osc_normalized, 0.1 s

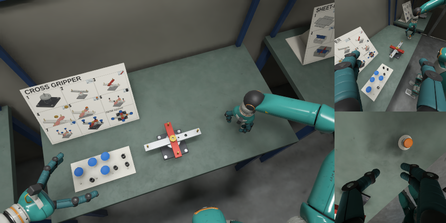R 481 -286 102, 1 1 -100, -78 -63 -1, 46, tips 0 -32 146, 12 31 147, -12 31 147. L 388 339 403, 45 -75 -48, -86 -51 -2, 126, tips 0 75 145, 12 -74 147, -12 -74 147. Base. Camera 198 133 1108, 39 -13 -91, -30 -95 1

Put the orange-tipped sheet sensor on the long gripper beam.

[-0.011, -0.110, -0.025, 0.007, 0.000, 0.203, 0.26, 0.000, 0.000, 0.000, 0.000, 0.000, 0.000, 0.000, 0.000, 0.000, 0.000, 0.000, 0.000, 0.000, 0.000, 0.000, -1.00, 0.000, 0.000, 0.000, 0.000, 0.000, 0.000, 0.000, 0.000, 0.000, 0.000, 0.000, 0.000]
